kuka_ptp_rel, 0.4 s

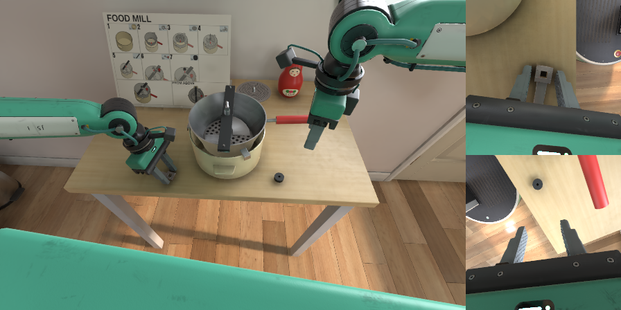R joints 113 36 -99 120 -72 85 4, 458 -109 1001, 0 -1 -100, 98 -22 1, 50. L joints 98 67 -116 128 -87 59 -41, 420 244 816, -5 -31 -95, -99 14 0, 36. Torso joints 551. Base. Camera 128 12 1334, 60 9 -80, 15 -99 0

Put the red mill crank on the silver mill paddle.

L: PTP_REL {A1 0.45, A2 0.29, A3 0.38, A4 0.22, A5 0.60, A6 0.59, A7 -0.11}
L: GRIP(0.0)
